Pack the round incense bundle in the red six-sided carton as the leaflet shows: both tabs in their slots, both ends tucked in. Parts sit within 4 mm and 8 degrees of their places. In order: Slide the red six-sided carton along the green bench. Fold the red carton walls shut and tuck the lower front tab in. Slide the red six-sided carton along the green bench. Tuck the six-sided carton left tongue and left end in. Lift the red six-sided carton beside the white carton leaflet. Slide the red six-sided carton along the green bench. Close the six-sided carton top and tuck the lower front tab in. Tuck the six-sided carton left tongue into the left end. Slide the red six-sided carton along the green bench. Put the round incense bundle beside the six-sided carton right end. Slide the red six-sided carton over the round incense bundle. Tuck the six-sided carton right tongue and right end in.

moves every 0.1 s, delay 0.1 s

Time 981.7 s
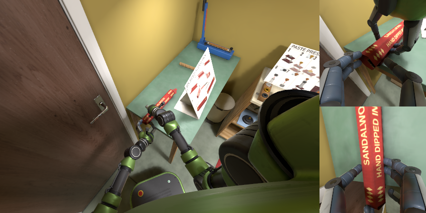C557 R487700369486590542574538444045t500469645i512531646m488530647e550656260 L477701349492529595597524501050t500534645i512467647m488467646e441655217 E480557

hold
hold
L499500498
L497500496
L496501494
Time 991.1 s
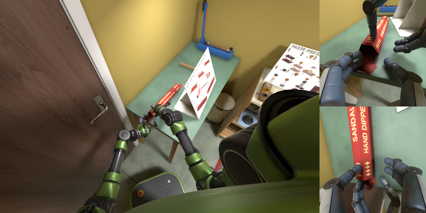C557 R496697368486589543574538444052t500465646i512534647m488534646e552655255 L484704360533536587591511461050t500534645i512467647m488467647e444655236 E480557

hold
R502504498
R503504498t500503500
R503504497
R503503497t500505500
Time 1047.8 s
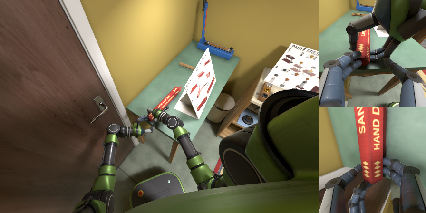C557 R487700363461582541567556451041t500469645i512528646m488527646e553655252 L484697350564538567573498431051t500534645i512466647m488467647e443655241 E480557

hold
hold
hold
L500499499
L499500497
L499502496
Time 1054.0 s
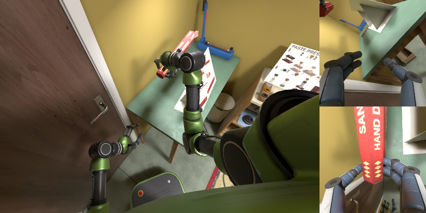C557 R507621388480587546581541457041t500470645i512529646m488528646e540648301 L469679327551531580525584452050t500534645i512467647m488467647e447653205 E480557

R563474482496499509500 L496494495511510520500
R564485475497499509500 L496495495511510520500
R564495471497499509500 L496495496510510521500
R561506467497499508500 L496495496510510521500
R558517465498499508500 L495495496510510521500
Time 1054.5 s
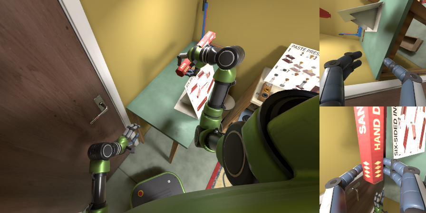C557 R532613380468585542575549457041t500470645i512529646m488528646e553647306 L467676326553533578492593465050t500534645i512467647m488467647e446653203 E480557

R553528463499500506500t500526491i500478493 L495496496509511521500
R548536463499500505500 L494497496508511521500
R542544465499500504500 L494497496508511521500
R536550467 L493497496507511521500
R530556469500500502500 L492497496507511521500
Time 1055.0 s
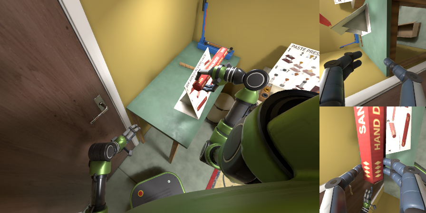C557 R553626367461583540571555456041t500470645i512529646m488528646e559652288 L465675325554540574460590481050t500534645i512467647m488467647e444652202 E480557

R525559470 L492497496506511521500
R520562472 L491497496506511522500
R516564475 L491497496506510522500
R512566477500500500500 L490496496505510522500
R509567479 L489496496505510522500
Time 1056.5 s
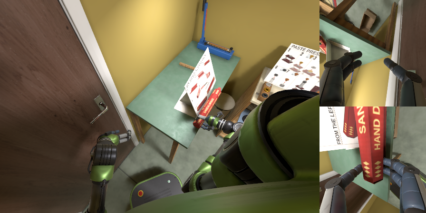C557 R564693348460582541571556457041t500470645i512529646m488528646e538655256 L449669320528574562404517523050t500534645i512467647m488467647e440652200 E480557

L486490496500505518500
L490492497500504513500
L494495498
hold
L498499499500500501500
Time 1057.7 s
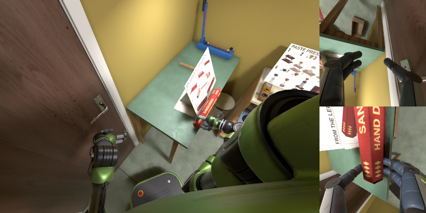C557 R564694347460582540571556458041t500470645i512529646m488528646e538655257 L444666319516578560405497530050t500534645i512467647m488467647e439652200 E480557

R507515496498496501500
R503515498
R501511499
R500508500499500500500
hold
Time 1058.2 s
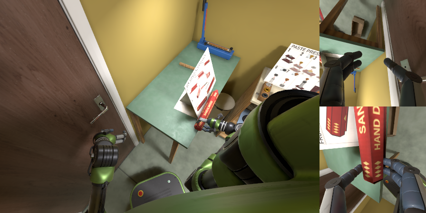C557 R566700346457582537573556460041t500470645i512529646m488528646e541655260 L444666319516578560405497530050t500534645i512467647m488467647e439652200 E480557

hold
R500501499
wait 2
R500501499500500501500t500514497i500489497m500490498
Rt500501500i500499500m500499500
Rt500499500i500501500m500501500
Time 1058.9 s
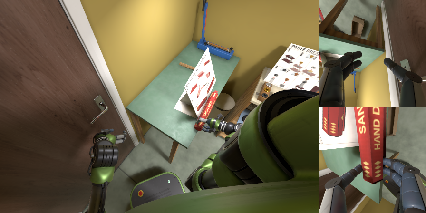C557 R567700346457583536573556460041t500470645i512529646m488528646e541655260 L444666319516578560405497530050t500534645i512467647m488467647e440652200 E480557

Rt500498500i500503500m500503500
Rt500498500i500504500m500504500
Rt500494500i500507500m500508500
Rt500494500i500506500m500508500
Rt500496500i500505500
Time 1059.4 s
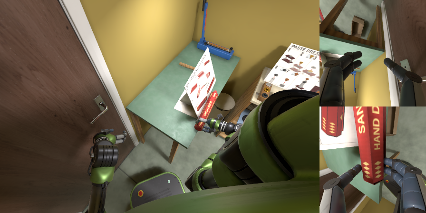C557 R567701346456582536572556460050t500465645i512533646m488532646e541655260 L444666319516578560405497530050t500534645i512467647m488467647e439652200 E480557

hold
hold
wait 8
R502495497
R506488494
R514476495501501498500
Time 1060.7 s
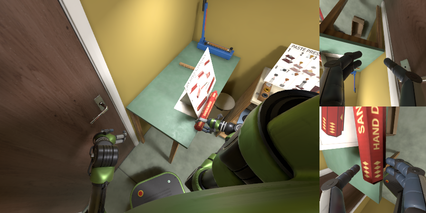C557 R567701346456582536572556460059t500461645i512538646m488538646e541655260 L444666319516578560405497530050t500534645i512467647m488467647e439652200 E480557

R524464499501504494500
R531457511502507489500
R535458524502510485500
R534462536503512482500
R532467541504513480500
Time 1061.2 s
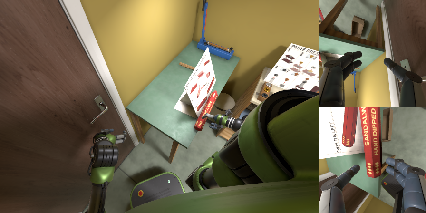C557 R576687348467585540575550456059t500461645i512538646m488538646e543656262 L444666319516578560405497530050t500534645i512467647m488467647e439652200 E480557

R526470540504513479500
R518472534504513478500
R506474526503512478500
R494476516503512477500
R481478505502510477500
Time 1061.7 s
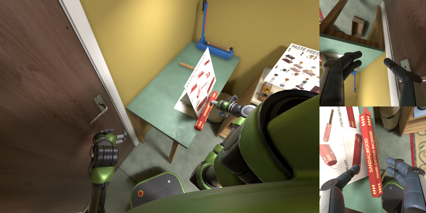C557 R587676364501589546577529444059t500461645i512538646m488538646e547656265 L444666319516578560405497530050t500534645i512467647m488467647e439652200 E480557

R470480495501509476500
R460482486501508476500
R452484479501507476500
R450488477502504476500
R456492480503501478500
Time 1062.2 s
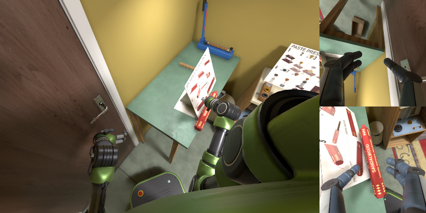C557 R576668363536582545575503434059t500461645i512538646m488538646e542654250 L444666319516578560405497530050t500534645i512467647m488467647e439652200 E480557

R471496486503500484500
R486498493
hold
hold
hold
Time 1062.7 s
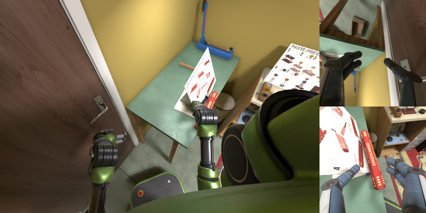C557 R564666358553571546573490432059t500461645i512538646m488538646e547652238 L444666319516578560405497530050t500534645i512467647m488467647e439652200 E480557

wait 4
R500500499
hold
hold
Rt500508500i500492500m500492500
Rt500512500i500488500m500488500
Rt500512500i500488500m500488500
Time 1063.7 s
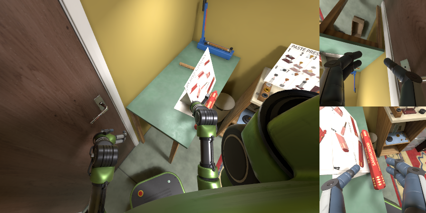C557 R564666357553571546573490433057t500463645i512536646m488537646e547652238 L444666319516578560405497530050t500534645i512467647m488467647e439652200 E480557

Rt500511500i500488500m500489500
Rt500502500i500499500m500499500
Rt500503500i500498500m500498500
Rt500510497i500493498m500493498
Rt500501500i500499500m500499500
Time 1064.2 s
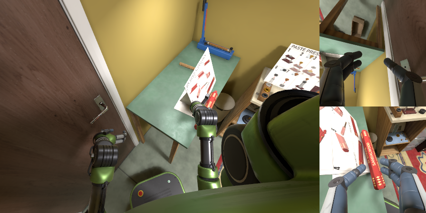C557 R564666357553571546573490433032t500475645i512524646m488525646e547652238 L444666319516578560405497530050t500534645i512467647m488467647e439652200 E480557

Rt500499501i500500501m500500501
R499501499499500500500t500506498i500495499m500495499
R495506498497500500500t500500501i500498501m500498501
R488514496494499499500t500506499i500495499m500495499
R479526493490499496500t500496502i500501501m500501501
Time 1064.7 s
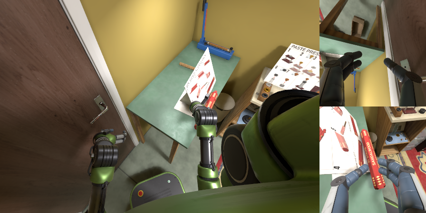C557 R564666357553572546573489433019t500482644i512519646m488519646e547652238 L444666319516578560405497530050t500534645i512467647m488467647e439652200 E480557

R474534492488498493500t500497501
R478534494492497487500
R485528498498496483500
R492519502504494481500
R496512504508492481500
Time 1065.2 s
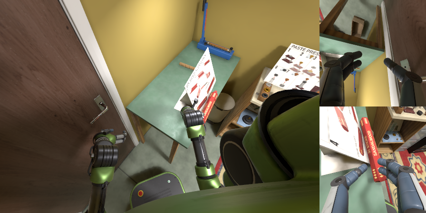C557 R556678355561569539572472437023t500479645i512519647m488520647e553652239 L444666319516578560405497530050t500534645i512467647m488467647e439652200 E480557

R497506506510490481500
R496503506510488482500
R493501506510487482500
R491500506510486483500
R488500505510485484500
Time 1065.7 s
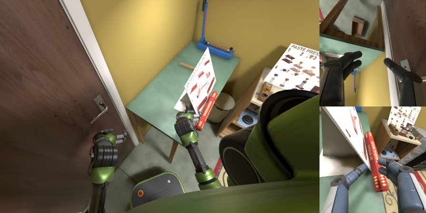C557 R554681358570546555572461442024t500479645i512519647m488520647e558650236 L444666319516578560405497530050t500534645i512467647m488467647e439652200 E480557

R486499504510485485500
R485499504509484485500
R487501504508486487500
R493501506505490491500
R499502507503494495500
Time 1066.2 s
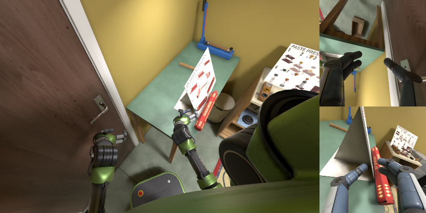C557 R549680361564522574573452452024t500479645i512519647m488520647e563649233 L444666319516578560405497530050t500534645i512467647m488467647e439652200 E480557

R502501506
hold
hold
hold
R505500505t500502500i500498500m500498500
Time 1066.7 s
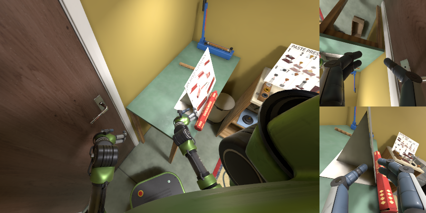C557 R549681363561518578573450454024t500479645i512519647m488520647e561649233 L444666319516578560405497530050t500534645i512467647m488467647e439652200 E480557

R510502511t500505500i500495500m500495500
R515503517i500495500
R517504520t500505500i500495500m500495500
R516504518t500505500i500495500m500495500
R513502514t500505500i500495500m500495500
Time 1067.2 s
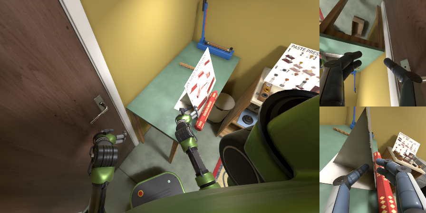C557 R552682367561518578573450454014t500484645i512515647m488515647e557650235 L444666319516578560405497530050t500534645i512467647m488467647e439652200 E480557

R508501508t500505500i500494500m500495500
Rt500505500i500494500m500495500
Rt500505500i500494500m500495500
R499499499t500505500i500499500m500495500
R495500497t500504498i500496498m500497499
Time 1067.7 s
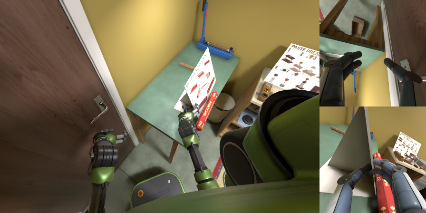C557 R556682371561518578573450454001t500491646i512508648m488509647e554651237 L444666319516578560405497530050t500534645i512467647m488467647e439652200 E480557

R490500495t500510494i500491495m500493496
R481500490t500515491i500486493m500488493
R474500484500501500500t500516491i500486493m500488493
R471499479t500515492m500488494
R471499475m500488495
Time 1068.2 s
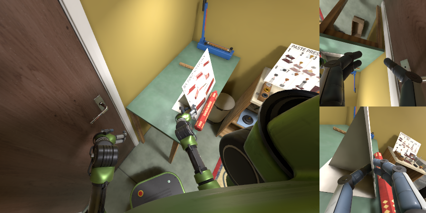C557 R551683369561518577573449454000t500493644i512507647m488507646e557651237 L444666319516578560405497530050t500534645i512467647m488467647e439652200 E480557

R472499473500501500500
R472499471
R473499471501502501500
R474500470
R475500470500502500500
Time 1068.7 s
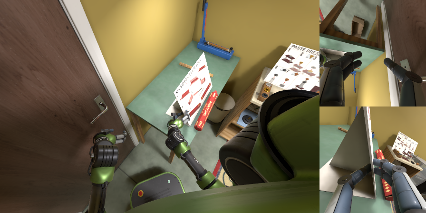C557 R539683358562518576573450453000t500493644i512507646m488507646e568649238 L444666319516578560405497530050t500534645i512467647m488467647e439652200 E480557

R475500471
R479499476500501500500
R484499481
hold
R496500494
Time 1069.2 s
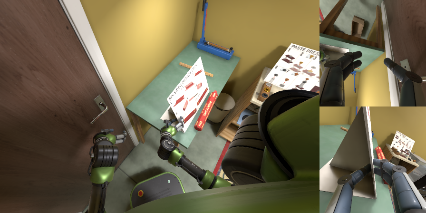C557 R530682347563518575572450452000t500492645i512507646m488507646e575649245 L444666319516578560405497530050t500534645i512467647m488467647e439652200 E480557

hold
hold
hold
Rt500511494i500489495m500491496 Lt500504501i500495500m500496500
Rt500504499i500496499m500497499 Lt500508501i500492500m500492500
Rt500499500i500501500m500501500 Lt500507500
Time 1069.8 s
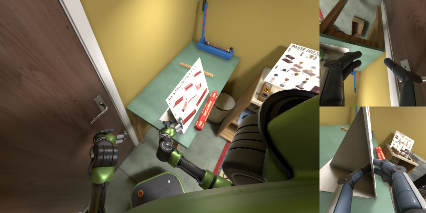C557 R529683346563518575572450451000t500492644i512507646m488507646e575649246 L444666319516578560405497530054t500536646i512465647m488465647e439652200 E480557

Rt500498500i500502500m500502500
Rt500497500i500503500m500503500
Rt500496500i500504500m500504500
R500499500t500490500i500511500m500510500
hold
hold
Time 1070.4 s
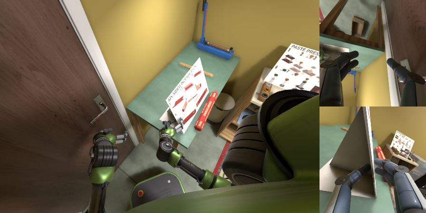C557 R529683346563518575572450451010t500486645i512513647m488513646e575649246 L444666319516578560405497530065t500542645i512460647m488459647e439652200 E480557

Ri500503500
Rt500498501
hold
Rm500501500
hold
R500500499
R498499496
R495498493
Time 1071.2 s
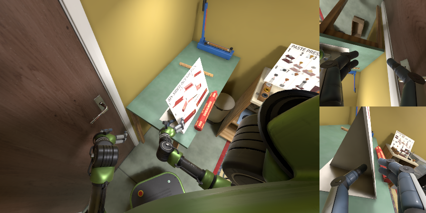C557 R528682346563518575572450451025t500478646i512520647m488520646e575649246 L444666319516578560405497530065t500542645i512460647m488459647e439652200 E480557

R490497488
R486496484
R484495481
R484495480500501500500
R489497484498502501500 L501500499
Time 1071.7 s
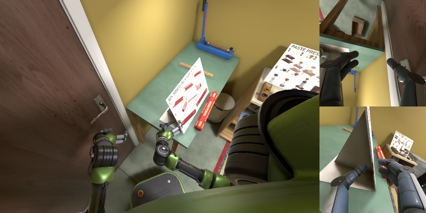C557 R524681340563518576572450452025t500478646i512520647m488520646e577650250 L444666319516578560405497530065t500542645i512460647m488459647e439652200 E480557

R495499490495502502500 L503501498499501500500
R502500494491504505500 L505502497498501500500
R506500494487505507500 L507503496497502500500
R507500493483505509500 L509503496497502501500
R505500491481504511500 L510504495496503501500
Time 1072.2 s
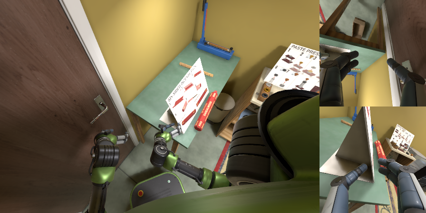C557 R523681336565529570572449454025t500478646i512520647m488520646e577650252 L446667318517580558405498531065t500542645i512460647m488459647e439652200 E480557

R502500491481503512500 L510504494496503501500
R499500491481502513500 L509504494496503500500
R495500492482501514500 L509504494496503500500
R493500492482500514500 L509504494496503500500
R490499494483499515500 L510504494496502501500
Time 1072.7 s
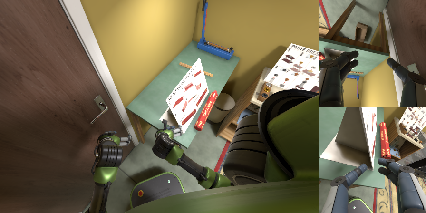C557 R523682332560557556580451465025t500478646i512520647m488520646e576650248 L449669316519583553406499535065t500542645i512460647m488459647e438652201 E480557

R488497495484497516500 L510504494497502501500
R485495497486496518500 L510504494496503501500
R484492499488496519500 L509504494496503500500
R483489500489495519500 L509504494496503500500
R483487501491495518500 L508503494497502500500
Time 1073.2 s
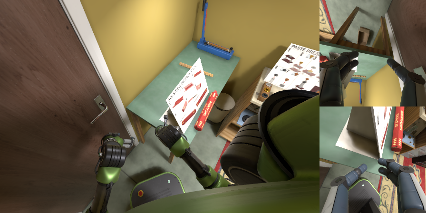C557 R517681330541580543591466478025t500478646i512520647m488520646e571650244 L453671314520586548408500538065t500542645i512460647m488459647e436652202 E480557

R485487501494495515500 L507502495497502501500
R489489501497496511500 L505502496
R494493501498498507500
hold
hold
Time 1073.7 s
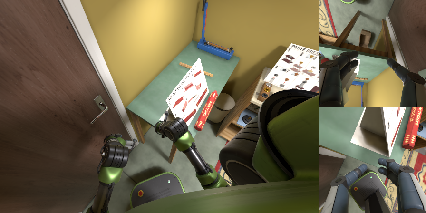C557 R512677331524589539597481485025t500478646i512520647m488520646e566651242 L456672312520587545408500540065t500542645i512460647m488459647e436652203 E480557

hold
hold
B499498501
B496490504
B491479509
B487468514
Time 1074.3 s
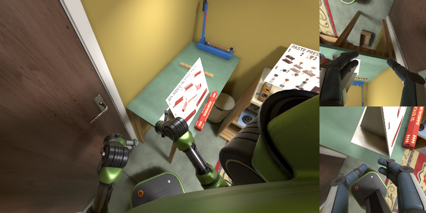C557 R512677331523589539597481485025t500478646i512520647m488520646e567651242 L456672312520587544408501540065t500542645i512460647m488459647e437652203 E480557

B484459519
B481451522
B478445525
B476442526
B473439526
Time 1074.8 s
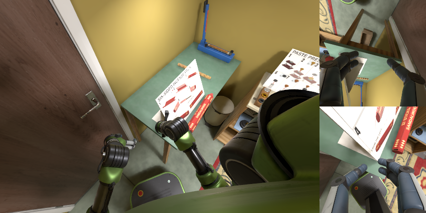C557 R513677331523589539597481485025t500478646i512520647m488520646e568651241 L457672312520587545408500540065t500542645i512460647m488459647e437653203 E480557

B475439527
B476441527
B478446525
R498503503 B482453522
B487461518
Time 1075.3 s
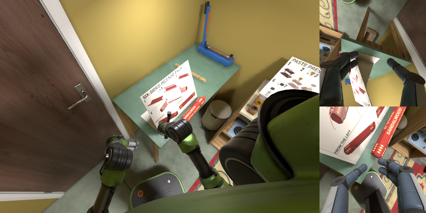C557 R515677329522589539597482485025t500478646i512520647m488520646e570650237 L460671310519587545408499540065t500542645i512460647m488459647e437652203 E480557

B489469516
B491479511
B495491504
B499495500
B503490500
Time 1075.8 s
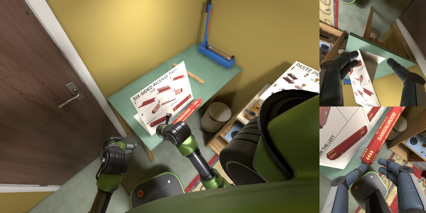C558 R513677323522590538597482485025t500478646i512520647m488520646e571649229 L457671304519587544408500540065t500542645i512460647m488459647e433651190 E480557

B508480501
B512469502
B515459502
B516453502
L504500496500500500500 B517447503
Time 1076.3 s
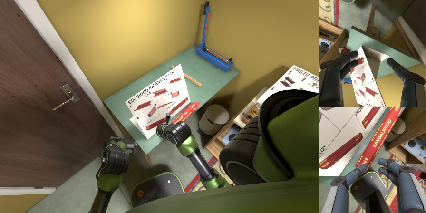C558 R515677323523589538597481485025t500478646i512520647m488520646e574649229 L459672304520587544409501540065t500542645i512460647m488459647e436651190 E480557

L503502499 B518443504
R500503501500500500500 B520439504
B522436504
B522435504
B521436504
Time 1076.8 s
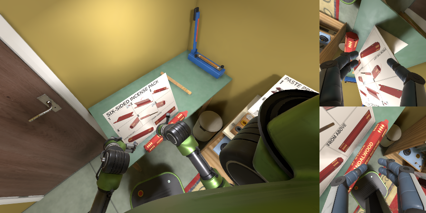C558 R515677324523589539597481485025t500478646i512520647m488520646e573649231 L458672305520587544409501540065t500542645i512460647m488459647e436651192 E480557

B520438504
B520441503
B518446503
B516452503
B513460503
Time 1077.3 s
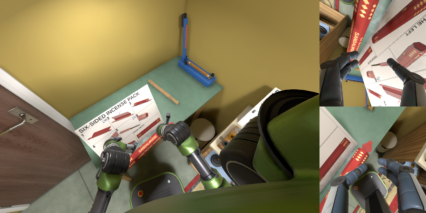C558 R514677323523589539597482485025t500478646i512520647m488520646e572649230 L458672304520587544409500540065t500542645i512460647m488459647e435651191 E480557

B511468502
B508477501
B505486501
hold
hold
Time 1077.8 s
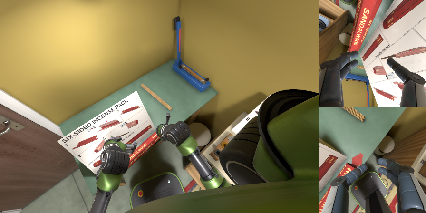C558 R514677323523589539597482485025t500478646i512520647m488520646e572649230 L458672304520587544409500540065t500542645i512460647m488459647e434651190 E480557

hold
hold
hold
hold
hold
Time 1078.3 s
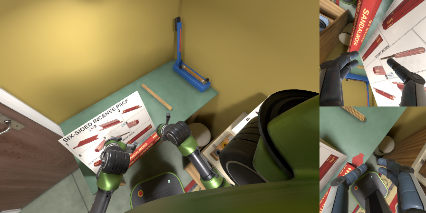C558 R515677324523589539597481485025t500478646i512520647m488520646e573649231 L458672305520587544409501540065t500542645i512460647m488459647e436651192 E480557

hold
hold
R500501502501498499500t500495500i500506500m500505501 L500500498
R500502507501495498500t500487500i500513500m500513501
R500505515502490497500m500512500
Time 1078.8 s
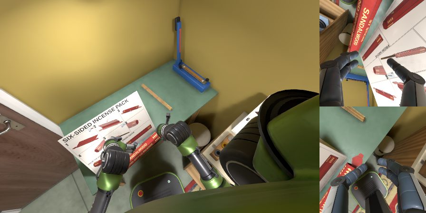C558 R514677324523589539597481485026t500478646i512521647m488521647e573649230 L458672305520587544409501540065t500542645i512460647m488459647e436651192 E480557

R500507522503486496500
R500508528504483496500
R500508531505481496500
R500507533506480496500
R499506534507480496500
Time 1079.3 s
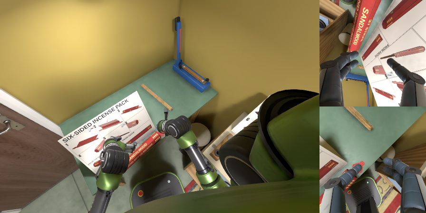C558 R514679334519586547597476503050t500466646i512533647m488533647e566651233 L458671305520587544409501540065t500542645i512460647m488459647e436651192 E480557

R500505534507480497500
R500505534507480498500
R501505534508479499500
R501505534508479500500 L503502498
R502505534509479500500 L508504499500501503500
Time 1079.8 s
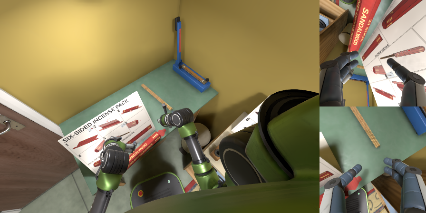C558 R514681349507581559591471528050t500466646i512533647m488533647e558654238 L458671305520587544409501540065t500542645i512460647m488459647e436651192 E480557

R503506532509480501500 L514506501501503506500
R504506531510480501500 L525510505501505511500
R505507530510480502500 L534513508501507515500
R506507529510481503500 L541515509501508518500
R507507528510481504500 L544516510501509520500
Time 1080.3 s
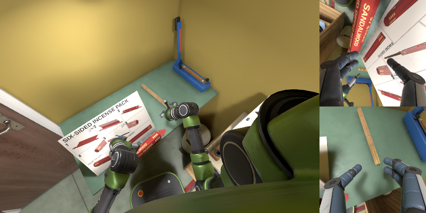C558 R514682363488572568580467550050t500466646i512533647m488533647e553655246 L464674307513589544411491545065t500542645i512460647m488459647e434652197 E480557

R508506526511481504500 L545516510501509520500
R510506524511482505500 L544517510501509520500
R512505522512482506500 L543517509501509520500
R513504519513483507500 L542518510500509519500
R515502518514484508500 L542519511500508518500
